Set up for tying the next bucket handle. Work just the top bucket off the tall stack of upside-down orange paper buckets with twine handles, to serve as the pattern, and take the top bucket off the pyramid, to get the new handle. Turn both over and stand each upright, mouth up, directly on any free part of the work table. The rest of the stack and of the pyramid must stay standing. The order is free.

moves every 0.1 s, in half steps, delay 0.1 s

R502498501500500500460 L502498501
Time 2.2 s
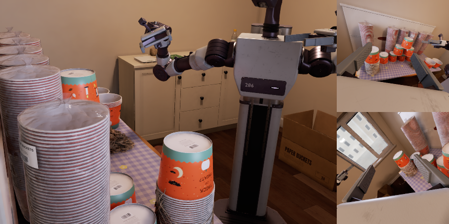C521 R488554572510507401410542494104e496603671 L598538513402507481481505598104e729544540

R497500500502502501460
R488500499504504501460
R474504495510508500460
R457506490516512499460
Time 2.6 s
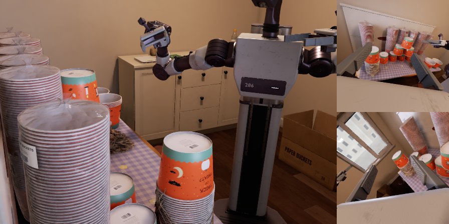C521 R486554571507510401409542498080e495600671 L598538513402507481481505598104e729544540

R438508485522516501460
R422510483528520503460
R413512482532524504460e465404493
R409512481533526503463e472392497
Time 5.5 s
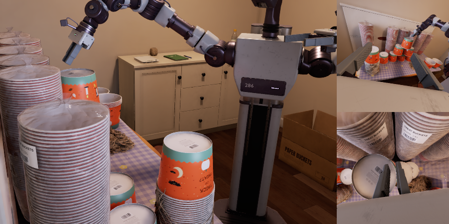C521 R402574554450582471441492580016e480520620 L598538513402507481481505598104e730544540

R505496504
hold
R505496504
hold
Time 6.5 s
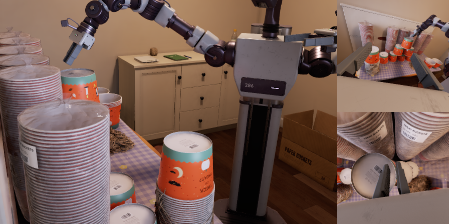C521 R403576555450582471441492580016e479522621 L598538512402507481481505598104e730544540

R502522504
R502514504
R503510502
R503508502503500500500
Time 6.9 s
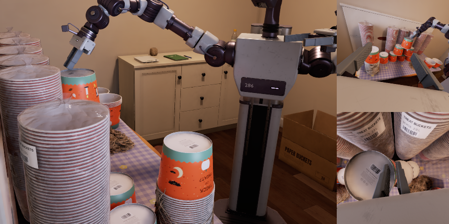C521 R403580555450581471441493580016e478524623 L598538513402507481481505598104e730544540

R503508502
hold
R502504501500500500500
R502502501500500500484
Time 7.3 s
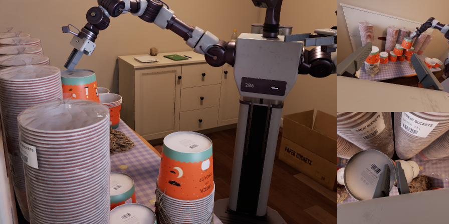C521 R403581555450582472441492580016e478524622 L599538513402507481481505598104e730544540

hold
R500500503
hold
hold
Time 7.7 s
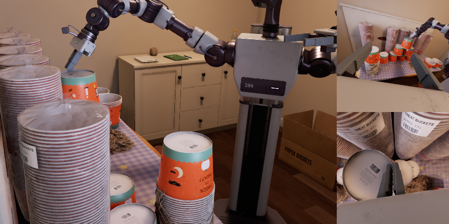C521 R403581555450582472441492580003e478524622 L598538513402507481481505598104e730544540

hold
hold
hold
hold
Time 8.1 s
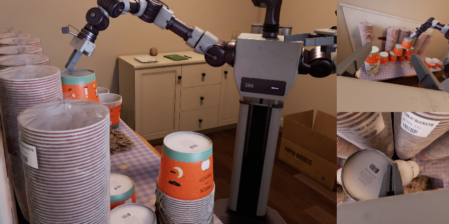C521 R403581555450582472441492580002e478524622 L598538513402507481481505598104e730544540

hold
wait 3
R502488501 L499500502502500501460
R503476502 L496500499502500501460
R504460501 L491504496504502501460e491500483
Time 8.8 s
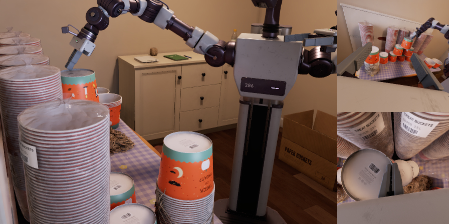C521 R403579555450582472441492580002e478523622 L598538512402507481481504598100e729543540

R510450497497498498500 L490504493506502502460e489502479
R527450488493496490500 L484506491509502504460
R547460478487496480500 L479508489511502506460
R564484469483494472500 L473510487514502505460
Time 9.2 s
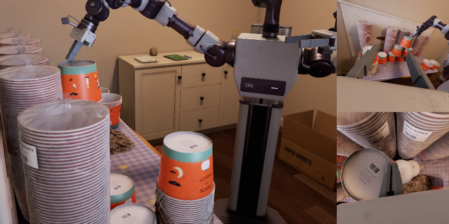C521 R407571553456584467439499579002e481519620 L594540510402506483483498599065e726543535

R572504465480494467500 L468512483516504505500
R576514463478492466500 L463512479518504506500
R576514463478492466500 L459514478520504507500
R579512462480492464500 L457514477521504509500
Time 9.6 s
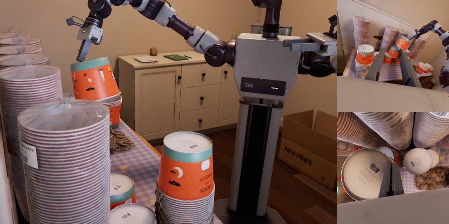C521 R421573545476585454438523575002e479522623 L586542506401504486486486598034e720540528

R579512462480492464500 L457514477521504509500
R580512461478492466500 L458514476521504509500
R579510462478492466500 L457514477521504509500e453494456
R578508464478492466500 L458514476520504507500
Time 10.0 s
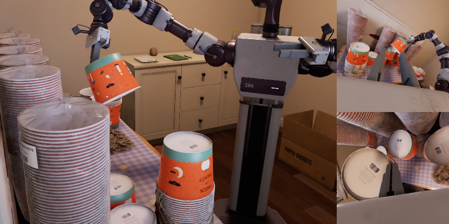C521 R436575537498581442443547567002e476529627 L577545501401501489490471595034e711538519

R578508464478490466500 L460514477520504507500
R578508464478490466500 L460514477521504509500
R580506465480492464500 L457514477521504509500
R580506465480492464500 L458514476521504509500
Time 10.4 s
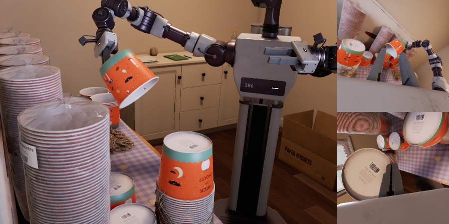C521 R448577531517572433451565557002e473537629 L569548497400497492494459591034e704539513

R580506465478492466500 L458514476521504509500
R578506467477492465500 L458514476521504509500
R577504466477492465500 L458514476521504509500e446514466
R576504467478492466500 L457514474521504509500e444516467
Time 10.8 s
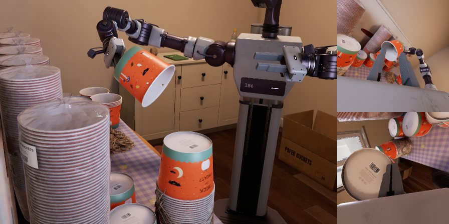C521 R465578523537553424468584543002e468556632 L559551491400493495500444583034e692543504

R577504468478492466500 L455514476520504507500
R576504470478492466500 L455516476520504507500
R574502469478492466500 L453516479520504507500
R574502469478492466500 L449518481520504507500
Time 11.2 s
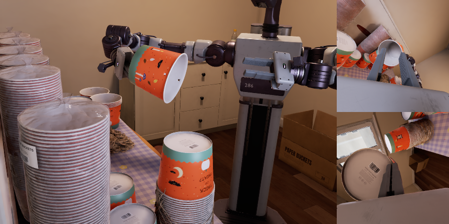C521 R479579516551533421486594530002e468569632 L550555486401488497505434575034e681548499

R572502472478492466500e500528503 L449518484518502506500
R559502479482494471500e500514500 L460514490514502505500
R547502485487496477500 L472510497508500503500
R534498491488498483500 L480508500506500502500
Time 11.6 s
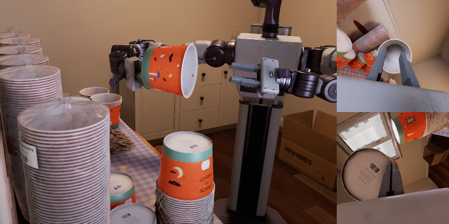C521 R489580511559514420502598519002e468573633 L541558483401486497509427568034e674552495

R532500494489498484500e499528492 L483506499e482510494
R543500490486496479500e505584481 L479508501504500501500e469510494
R557500481483494472500 L470510503503500502500e463514492
R560502478483492472500 L470512503e465512493
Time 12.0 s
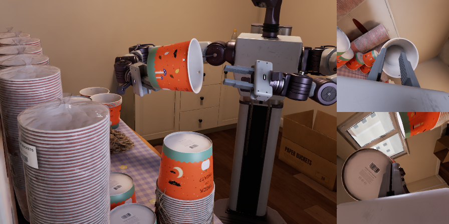C521 R496580508562500421515598511002e468578631 L537559483401485497509425566034e669554494

R553500480485494476500 L476508505502502501500
R541498486489496481500 L486506505
R530498493493498487500 L492502507
R517498498495498494500 L498500506
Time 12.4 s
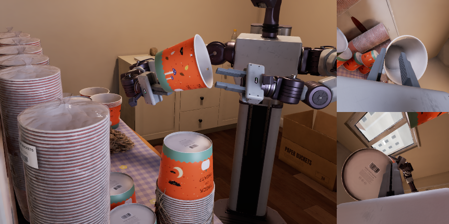C521 R505580504563483424530595503002e470596625 L532562484401485497510424565034e663555493

hold
hold
hold
hold
hold
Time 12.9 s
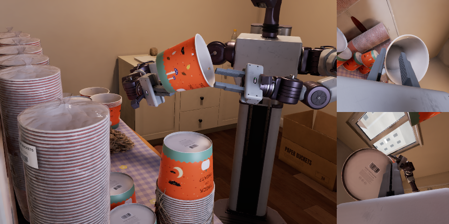C521 R506580504563481425531595502002e471599624 L531562484401485497510424565034e662556493

hold
L505498504
hold
L505496504
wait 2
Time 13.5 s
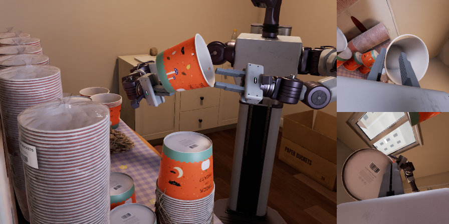C521 R506580504563481425531595502002e471599624 L531561484401485497510424565034e663555493

hold
L496502502
L489506501
R503498502 L475512503
L465514503
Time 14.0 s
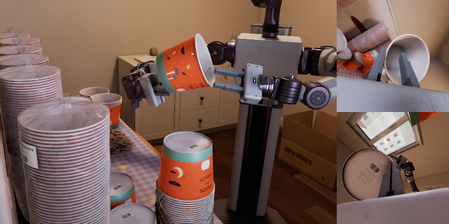C521 R506580504563481425531595502002e471599624 L530562484401485498510424565034e660557493

L461516508
L466514509500500500466
L476510509
L485506506
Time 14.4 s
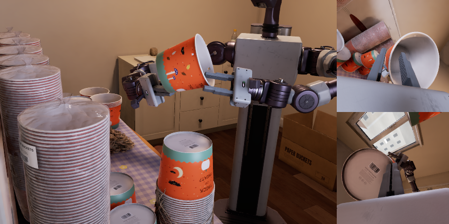C521 R506581504563481425531595502002e471599624 L523565485401485498510424565034e654559492

L494504505
hold
hold
hold
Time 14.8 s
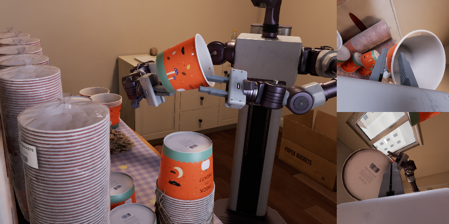C521 R506581504563481425531595502002e471599624 L520566486401485498510424565021e652560492

hold
hold
hold
R500498503501500498514
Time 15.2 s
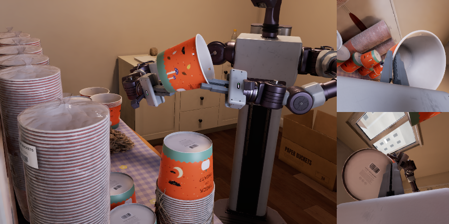C521 R506581504563481425531595502002e471599624 L520567486401485498510424565005e652560492

hold
R499500504
R499500504 L503498502
R492502504 L512496501500500497500
